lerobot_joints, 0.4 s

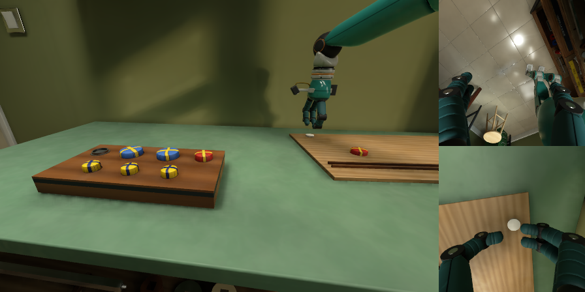R joints 50 101 -50 69 109 -71 32, 413 -662 43, 0 -1 -100, 66 -75 0, 25, tips 0 -22 130, 12 21 131, -12 21 131. L joints -43 96 101 119 -60 116 -48, 272 425 312, -1 1 -100, 12 -99 -1, 126, tips 0 75 145, 12 -74 147, -12 -74 147. Torso joints 409. Base. Head -40 21. Camera 171 -60 197, 72 -60 -36, -64 -77 0
{"right_j1.pos": 50.0, "right_j2.pos": 101.1, "right_j3.pos": -49.7, "right_j4.pos": 69.0, "right_j5.pos": 108.9, "right_j6.pos": -71.4, "right_j7.pos": 31.8, "right_grip.pos": 20, "right_thumb_x.pos": 0.0, "right_thumb_y.pos": -21.7, "right_thumb_z.pos": 129.7, "right_index_x.pos": 11.5, "right_index_y.pos": 20.7, "right_index_z.pos": 130.9, "right_middle_x.pos": -11.5, "right_middle_y.pos": 21.1, "right_middle_z.pos": 130.5, "left_j1.pos": -42.6, "left_j2.pos": 95.8, "left_j3.pos": 101.2, "left_j4.pos": 118.8, "left_j5.pos": -60.4, "left_j6.pos": 115.6, "left_j7.pos": -47.8, "left_grip.pos": 100, "left_thumb_x.pos": 0.0, "left_thumb_y.pos": 75.1, "left_thumb_z.pos": 145.4, "left_index_x.pos": 11.5, "left_index_y.pos": -74.1, "left_index_z.pos": 146.5, "left_middle_x.pos": -11.5, "left_middle_y.pos": -74.1, "left_middle_z.pos": 146.5, "t1.pos": 409.1, "forward.pos": 0.0, "left.pos": 0.0, "turn_left.pos": 0.0, "pan.pos": -40.0, "tilt.pos": 21.1}

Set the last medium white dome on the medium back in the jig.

{"right_j1.pos": 49.5, "right_j2.pos": 98.7, "right_j3.pos": -50.0, "right_j4.pos": 67.4, "right_j5.pos": 107.7, "right_j6.pos": -70.1, "right_j7.pos": 31.5, "right_grip.pos": 20, "right_thumb_x.pos": 0.0, "right_thumb_y.pos": -21.6, "right_thumb_z.pos": 129.8, "right_index_x.pos": 11.5, "right_index_y.pos": 20.1, "right_index_z.pos": 131.0, "right_middle_x.pos": -11.5, "right_middle_y.pos": 21.0, "right_middle_z.pos": 130.6, "left_j1.pos": -42.6, "left_j2.pos": 95.8, "left_j3.pos": 101.2, "left_j4.pos": 118.8, "left_j5.pos": -60.4, "left_j6.pos": 115.6, "left_j7.pos": -47.8, "left_grip.pos": 100, "left_thumb_x.pos": 0.0, "left_thumb_y.pos": 75.1, "left_thumb_z.pos": 145.4, "left_index_x.pos": 11.5, "left_index_y.pos": -74.1, "left_index_z.pos": 146.5, "left_middle_x.pos": -11.5, "left_middle_y.pos": -74.1, "left_middle_z.pos": 146.5, "t1.pos": 409.1, "forward.pos": 0.1, "left.pos": 0.0, "turn_left.pos": 0.0, "pan.pos": -40.0, "tilt.pos": 21.1}
